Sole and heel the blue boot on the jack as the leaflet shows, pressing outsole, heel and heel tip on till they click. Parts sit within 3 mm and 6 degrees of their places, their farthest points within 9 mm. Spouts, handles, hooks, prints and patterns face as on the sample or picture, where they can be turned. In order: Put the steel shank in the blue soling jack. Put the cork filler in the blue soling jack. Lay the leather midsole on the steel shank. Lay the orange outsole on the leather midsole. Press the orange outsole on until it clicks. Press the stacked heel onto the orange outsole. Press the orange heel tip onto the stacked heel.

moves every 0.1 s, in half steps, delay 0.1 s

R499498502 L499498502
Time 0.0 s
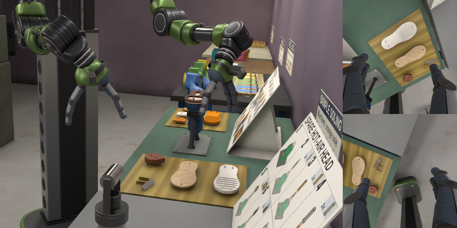C516 R451583519509599495404507472126t500425646i512574647m488574647e387535593 L539583554500599490428493431126t500575645i512426647m488426647e498524640

hold
hold
hold
L497498503
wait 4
R497498503t500501500i500499500m500499500 L498496504
R492488503498498499500t500509500i500491500m500491500 L499488508498502499500
R483476504495496498500t500512500i500488500m500488500 L497478516495504496500
R468468503487490494500t500511499i500489499m500489499 L495472531491510492500
R452468505480482491500t500510499i500490499m500490499 L493470545485516485500
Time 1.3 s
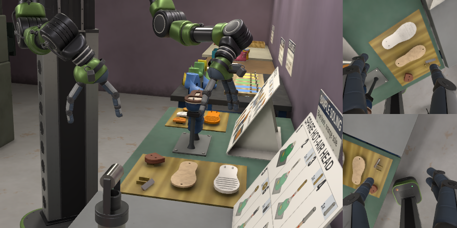C516 R450581519510599493405508471111t500435646i512563647m488563647e386536593 L539581555501599488427492432126t500575645i512426647m488426647e498525641

R437474505474476491500t500511500i500489500m500489500 L492470558481522479500
R430478506467472490500t500512500i500488500m500488500 L492472564476526474500
R425484507464470493500t500512500i500488499m500488499 L491474566478528471500
R423488506461470494500t500512495i500488494m500488494 L493476567479528469500
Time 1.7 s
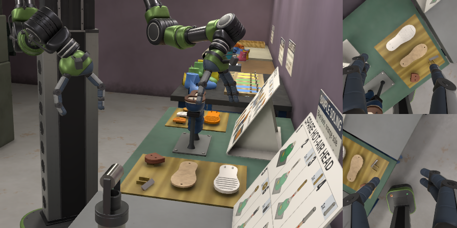C516 R440577520517596480410507457084t500449645i512549647m488549647e380540599 L538577564510597476418495443126t500575645i512426647m488426647e492534651

R424494504460472498500t500512489i500487488m500487488 L493478567480528467500
R423496506461474500500t500513485i500487486m500487486 L492480568480526467500
R423498506460476502500t500511489i500489490m500489490 L492480568480524465500
R425500507458476506500t500511494i500490495m500490495 L492480568484524462500
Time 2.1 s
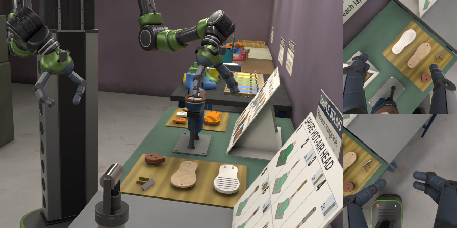C516 R428576520524589461418497442049t500466633i512532633m488532633e372545609 L538573575523589462410505456126t500575645i512426647m488426647e484541664

R425504507457478508500t500510498i500491499m500491499 L492482568486522461500
R426508505457480509500t500506500i500495500m500495500 L492482568486520461500
R430512506460482511500t500505500i500495500m500495500 L491484566488518462500
R435514504464486513500t500501500i500499500m500499500 L492484562491514466500
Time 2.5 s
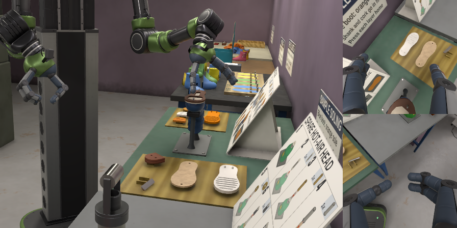C516 R415576520526579444427478435030t500476630i512523631m488523631e367547620 L537570586536579450408521467126t500575645i512426647m488426647e474546675

R448518504474492510500t500505498i500496499m500496499 L493488551494510473500
R462520503483496508500t500503500i500497500m500497500 L495490541
R478516501t500505497i500496498m500496498 L497494527499500493500
Rt500500501i500499500m500499500
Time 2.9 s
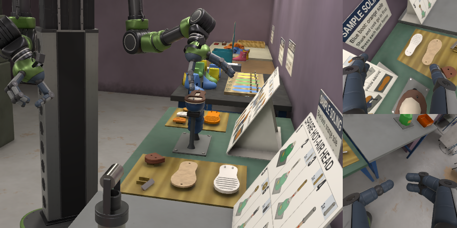C516 R407579520525571434432465436022t500480629i512519630m488519630e364548629 L536567594544571445410533471126t500575645i512426647m488426647e466548684

Rt500500501
L499498502500500500500
L499498502
hold
hold
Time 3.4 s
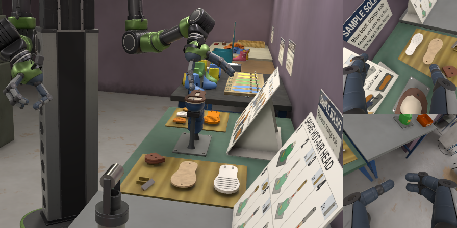C516 R406580520525571434432464436021t500481630i512519630m488519630e364548630 L536567595545571445411534471126t500575645i512426647m488426647e465548685

hold
R498498504 L499498502
L498498504
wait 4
B500499505
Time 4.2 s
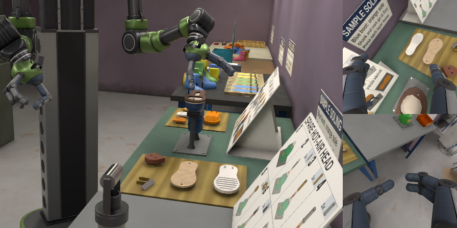C516 R406580521525571434432464436021t500481630i512519630m488519630e364548630 L536567595545571445411534471126t500575645i512426647m488426647e465548685

B501498513
B502497524
B503496533
B504495542
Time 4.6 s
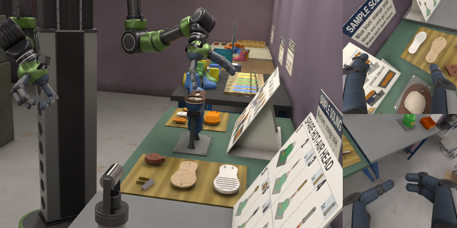C516 R413580520528571435435464433021t500481630i512519630m488519630e365548628 L539567601547571447412534466126t500575645i512426647m488426647e464548686

B505494551
B506493559
B506492566
B506491571
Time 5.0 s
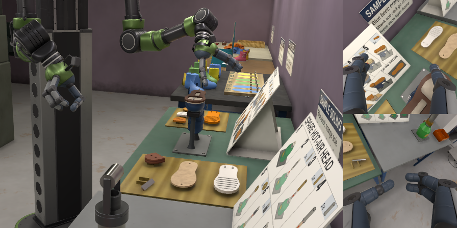C516 R436580521537571440446464424021t500481630i512519630m488519630e372548620 L549567620555571455418534453126t500575645i512426647m488426647e462548692

B507490576
B508490580
B508490583
B508490584
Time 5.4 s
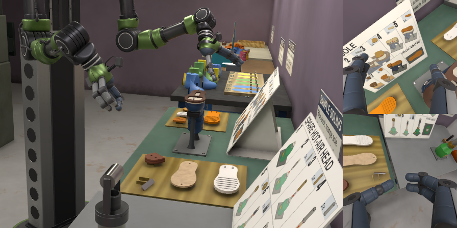C516 R469580528550571450464464414021t500481630i512519630m488519630e384548611 L556567650563571469431534436126t500575645i512426647m488426647e456548700

B508490585
B508490584
B507490581
B507490578
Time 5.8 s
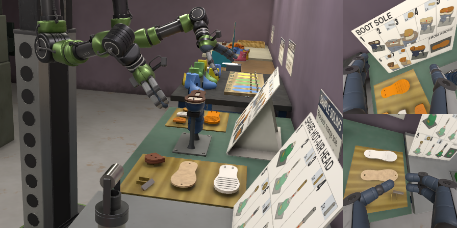C516 R502580544560571464487464408021t500481630i512519630m488519630e399548604 L557567683569571485448534421126t500575645i512426647m488426647e447548708

B507491574
B507492568
B506492561
B505493554
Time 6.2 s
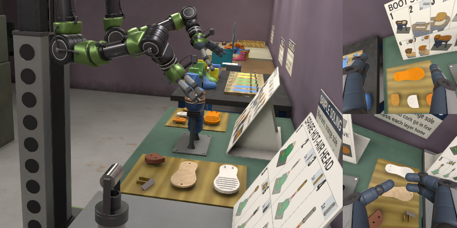C516 R527580563567571477506464407021t500481630i512519630m488519630e414548601 L552567711571571499466534412126t500575645i512426647m488426647e438548713

B504494546
B503496537
L497498501 B502497528
B501498518
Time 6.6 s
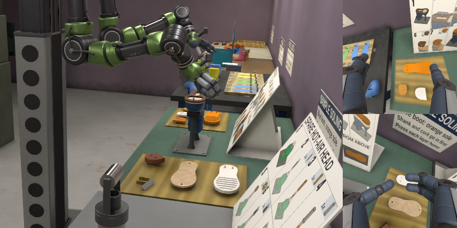C516 R539580578569571486518464408021t500481630i512519630m488519630e424548600 L545567727570571508477534409126t500575645i512426647m488426647e432548715

hold
hold
hold
hold
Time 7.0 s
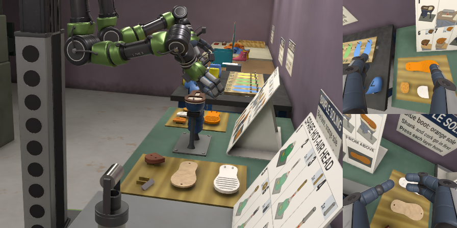C516 R541580580569571487520464409021t500481630i512519630m488519630e426548601 L544567730570571510479534408126t500575645i512426647m488426647e431548715

hold
R490504493500502500500
R477510483498504499500
R458522466494504499500
R440532452489506500500
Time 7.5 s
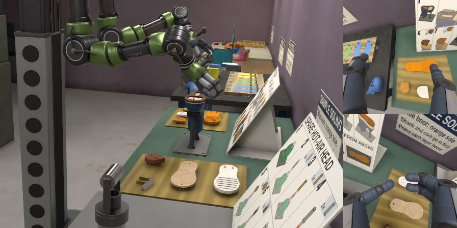C516 R539581579569571486519464409021t500481630i512519630m488519630e425549601 L544567730570571510479534408126t500575645i512426647m488426647e431548715

R422544438482504501500
R411550428477504503500
R406556422473504506500
R406560422472506505500
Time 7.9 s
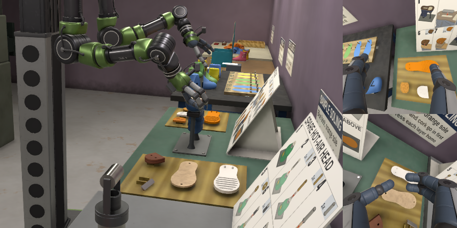C516 R527588568568569477517455412021t500481630i512519630m488519630e416548605 L544567730570571510479534408126t500575645i512426647m488426647e431548715

R407564422471508507500
R407566424472508510500
R408568425474508510500
R410572426473510512500
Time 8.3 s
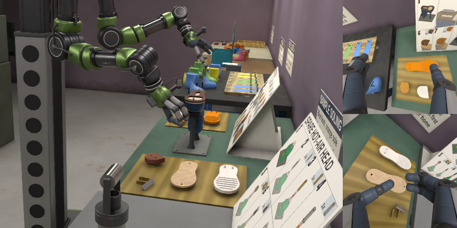C516 R511599555564567464516442420021t500481630i512519630m488519630e409547611 L544567730570571510479534408126t500575645i512426647m488426647e431548715

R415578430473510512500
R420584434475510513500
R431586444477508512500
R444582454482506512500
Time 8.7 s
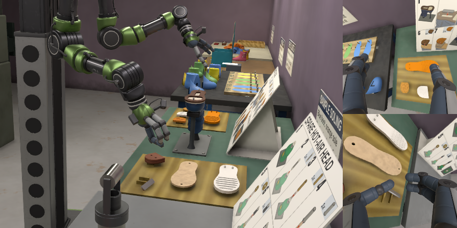C516 R497612543558565451517432429021t500481630i512519630m488519630e407547616 L544567730570571510479534408126t500575645i512426647m488426647e431548715

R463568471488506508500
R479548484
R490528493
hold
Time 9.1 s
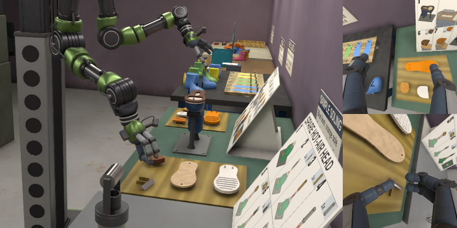C516 R491623538554564445518428433021t500481630i512519630m488519630e408547616 L544567730570571510479534408126t500575645i512426647m488426647e431548715

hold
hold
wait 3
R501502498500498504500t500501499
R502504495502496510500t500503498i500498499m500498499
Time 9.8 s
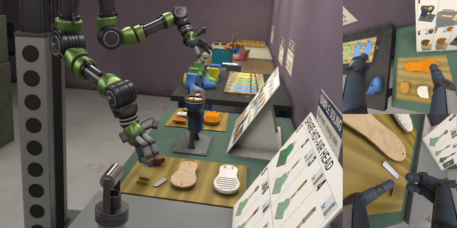C516 R491624538553564445517428433021t500481630i512519630m488519630e408547616 L544567730570571510479534408126t500575645i512426647m488426647e431548715

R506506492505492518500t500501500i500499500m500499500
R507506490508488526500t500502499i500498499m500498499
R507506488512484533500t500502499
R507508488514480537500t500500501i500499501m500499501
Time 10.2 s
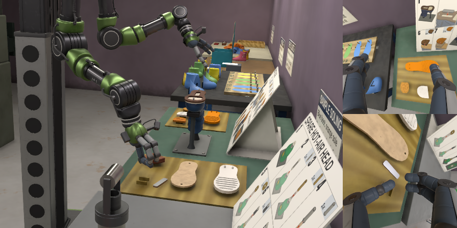C516 R492625537550570449526432432018t500482629i512517630m488517630e411548612 L544567730570571510479534408126t500575645i512426647m488426647e431548715

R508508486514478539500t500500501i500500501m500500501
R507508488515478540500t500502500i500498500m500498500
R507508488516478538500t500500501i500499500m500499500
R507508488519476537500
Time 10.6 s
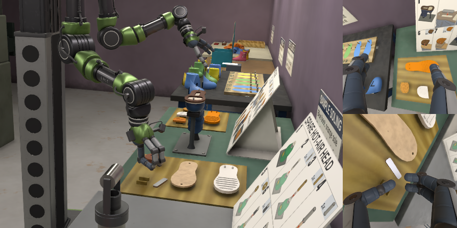C516 R493627535539583460548445431016t500484629i512516630m488516630e420549603 L544567730570571510479534408126t500575645i512426647m488426647e431548715

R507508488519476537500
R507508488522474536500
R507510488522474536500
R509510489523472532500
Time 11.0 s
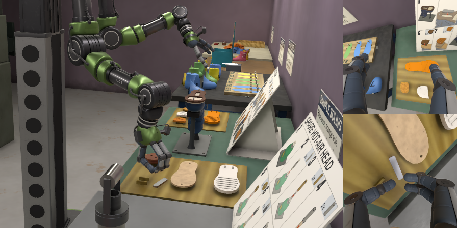C516 R494629533525593474567464435016t500483630i512516630m488516630e431548593 L544567730570571510479534408126t500575645i512426647m488426647e431548715

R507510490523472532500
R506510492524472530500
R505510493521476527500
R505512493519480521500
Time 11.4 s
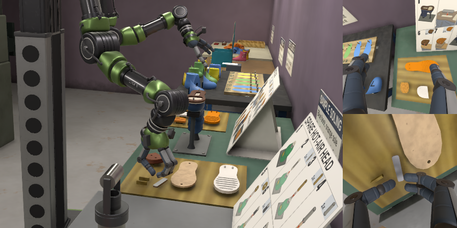C516 R495631532509599490581487443016t500483630i512516630m488516630e444543581 L544567730570571510479534408126t500575645i512426647m488426647e431548715

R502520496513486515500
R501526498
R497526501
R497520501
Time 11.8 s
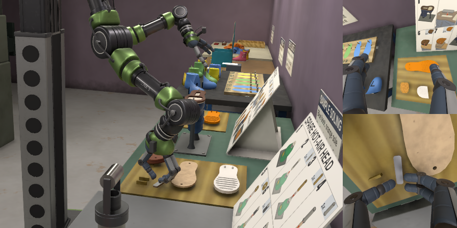C516 R496635531500600500587500451016t500483630i512516630m488516630e454537573 L544567730570571510479534408126t500575645i512426647m488426647e431548715

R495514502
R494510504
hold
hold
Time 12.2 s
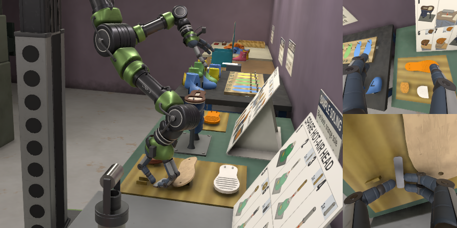C516 R495638531500600500587500451016t500483630i512516630m488516630e456536571 L544567730570571510479534408126t500575645i512426647m488426647e431548715

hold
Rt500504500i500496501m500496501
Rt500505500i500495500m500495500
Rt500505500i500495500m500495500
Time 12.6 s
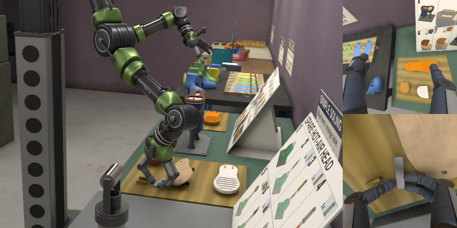C516 R495638531500600500587500451014t500484630i512515631m488515631e456536571 L544567730570571510479534408126t500575645i512426647m488426647e431548715

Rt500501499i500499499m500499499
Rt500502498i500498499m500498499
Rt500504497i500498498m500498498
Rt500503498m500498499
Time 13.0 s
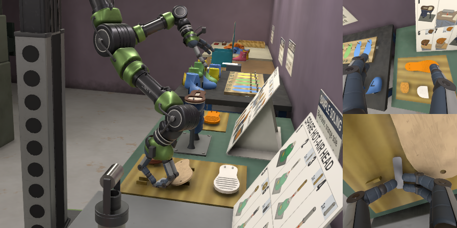C516 R495638531500600500587500451009t500486629i512513631m488513631e456536571 L544567730570571510479534408126t500575645i512426647m488426647e431548715

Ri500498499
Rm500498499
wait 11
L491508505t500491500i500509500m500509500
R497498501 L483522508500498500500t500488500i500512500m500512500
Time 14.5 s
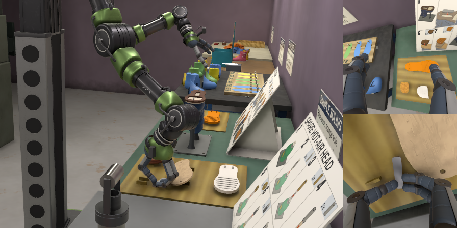C516 R495638531500600500587500451007t500488628i512512630m488512630e456536571 L544567730570571510479534408126t500575645i512426647m488426647e431548715

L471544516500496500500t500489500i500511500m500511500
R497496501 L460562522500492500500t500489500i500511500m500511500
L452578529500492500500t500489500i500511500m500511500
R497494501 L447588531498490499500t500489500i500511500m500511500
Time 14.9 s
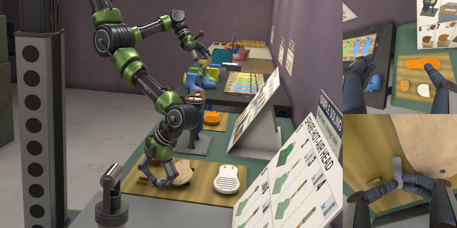C516 R495638531500600500587500451007t500488628i512512630m488512630e456536571 L541573732570571511481534408104t500561646i512440647m488440647e426549714

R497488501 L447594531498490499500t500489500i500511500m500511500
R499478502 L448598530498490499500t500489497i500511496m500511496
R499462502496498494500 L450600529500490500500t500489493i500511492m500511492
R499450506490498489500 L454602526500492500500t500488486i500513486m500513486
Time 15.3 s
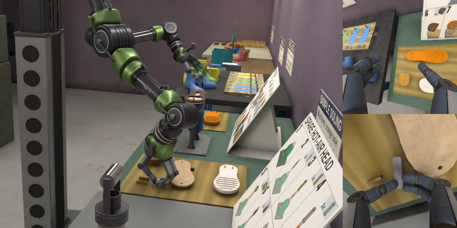C516 R495636531500600500587500451006t500488628i512512630m488512630e455537572 L532588737569571514486533407075t500547645i512455646m488455646e418548710

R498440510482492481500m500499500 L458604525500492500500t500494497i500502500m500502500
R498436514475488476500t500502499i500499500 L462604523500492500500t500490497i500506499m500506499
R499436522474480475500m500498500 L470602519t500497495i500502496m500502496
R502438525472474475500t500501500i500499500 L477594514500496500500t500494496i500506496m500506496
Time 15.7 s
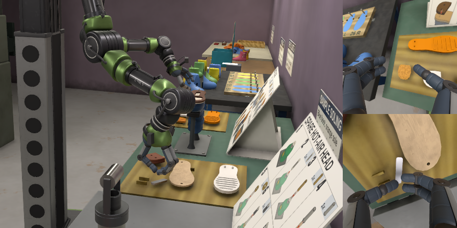C516 R495628532508599492588489455005t500489628i512511630m488511630e444544582 L525606741568571518490533406054t500535637i512464640m488464640e414548708

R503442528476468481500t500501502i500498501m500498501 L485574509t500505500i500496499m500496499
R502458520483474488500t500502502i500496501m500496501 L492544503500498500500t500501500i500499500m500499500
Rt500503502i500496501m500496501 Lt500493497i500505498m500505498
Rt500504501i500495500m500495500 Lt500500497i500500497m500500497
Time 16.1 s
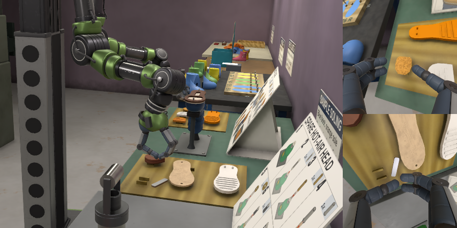C516 R496618536522595480592473472001t500491629i512509630m488509631e432548594 L522619743568571519492533406050t500534634i512466636m488466636e415548708

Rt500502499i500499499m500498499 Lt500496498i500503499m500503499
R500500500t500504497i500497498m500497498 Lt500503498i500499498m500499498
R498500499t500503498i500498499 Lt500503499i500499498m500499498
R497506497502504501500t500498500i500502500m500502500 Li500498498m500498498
